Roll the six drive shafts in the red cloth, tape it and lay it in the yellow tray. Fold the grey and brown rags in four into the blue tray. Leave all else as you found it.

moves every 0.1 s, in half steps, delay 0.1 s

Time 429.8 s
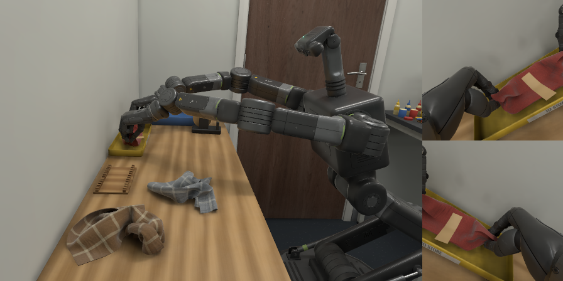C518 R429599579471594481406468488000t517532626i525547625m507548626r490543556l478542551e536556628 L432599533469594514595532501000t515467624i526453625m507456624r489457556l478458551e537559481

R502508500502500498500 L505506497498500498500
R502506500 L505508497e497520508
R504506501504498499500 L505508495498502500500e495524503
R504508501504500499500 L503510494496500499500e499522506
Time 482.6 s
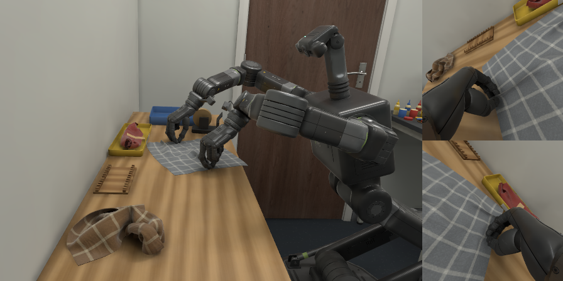C518 R474606557498600497410497456000t515542622i523554624m506554624r490541559l478541553e546548631 L506606501497600500589503546000t516461623i523446625m506445624r490460559l479460554e544546435

Ri500502501m500501501r500500503 Li500501500r500499501l500499500
Rt500496501m500501501r500500503l500499503 Lt499502501i500500501m500499501r500499502l500500502
Rt500498501i500501500r500500503 Lt500501500i500501500r500500503l500501503
Rt501505499i500497499m500497499r500500501 Lt500493498i499504499m500503499
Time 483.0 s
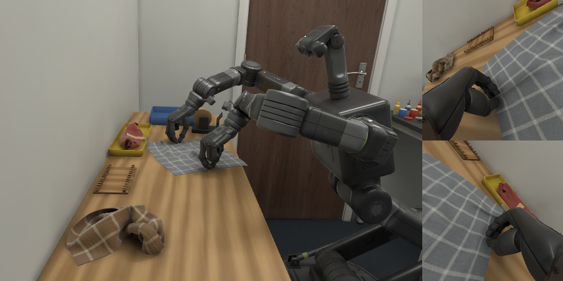C518 R474606557498600497410497456000t515541623i523555625m506555624r490541562l478540556e546548631 L506606501497600500589503546001t515462623i524446625m506445625r490459560l478459554e544546435

Rt501513495i499494497m500493497r499500499l501500499 Lt501485495i498508497m500507497r500500499l501500500
Rt502517493i498491497m500491496r499500497l501501498 Lt502481493i498510496m499509496r500500497l501499498
R502500498
Rr500501497l500501498 Lt502482492i498510496m499508496r500499497l500500498
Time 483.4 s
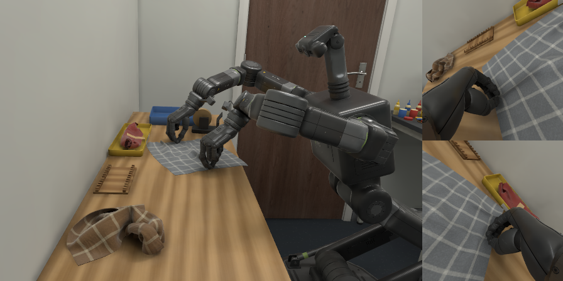C518 R474606557498600497410497456000t515546621i523553624m506551623r490541561l479540555e546548631 L506606501497600500589503546000t515460623i524447625m506447624r490459560l479459554e544546435

Rt502513494i499492497m499494497r500501497l500500498 L502500498l500500498
Rl500500498 Li497510496
Rr500501498l500501498 Lr499499498l500499498
Rt502513494r500501498 Lt502482493m500508496
Li498511496
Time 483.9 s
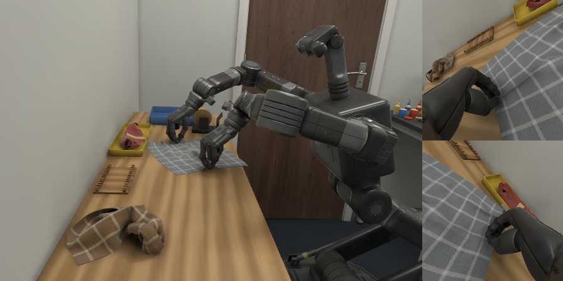C518 R474606557498600497410497456000t516546621i524552624m506551623r490542557l478541552e546548631 L506606501497600500589502545000t515460623i523447625m505447624r490458557l478459552e544546435

Rr500501499l500500499 Lr500499499
Lt502481492
Lm500509496
hold
